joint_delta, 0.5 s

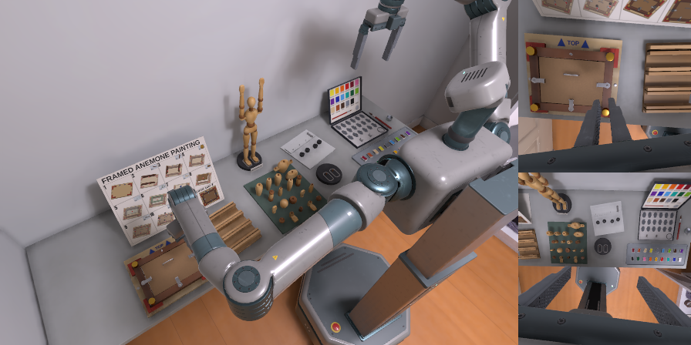R joints 138 18 -93 94 -43 99 -102, 442 -22 601, 0 0 -100, 0 -100 0, 128. L joints 94 107 -104 104 86 -80 18, 307 707 143, 0 1 -100, 34 -94 -1, 16. Torso joints 692. Base. Camera -229 780 1132, 56 -33 -76, -46 -89 5

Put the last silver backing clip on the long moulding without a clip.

R501500500500500500500500 L502391486635485500888500 B500500500
